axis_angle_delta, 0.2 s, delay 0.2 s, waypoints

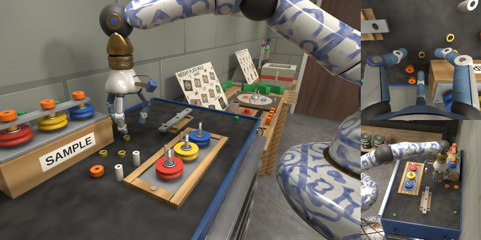R 616 191 54, 0 0 -100, 50 87 0, 65, tips 0 -41 147, 35 20 147, -35 20 147. Base. Camera 234 569 295, 45 -79 -41, -87 -50 1

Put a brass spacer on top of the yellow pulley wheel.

position: 0.6 0.2 -0.1; rotation: 0.18 -0.98 0.04 0.5; gripper: 6.5; thumb: 0.0 0.0 0.0; index: 0.0 0.0 0.0; middle: 0.0 0.0 0.0
base: 0.0 0.0 0.0
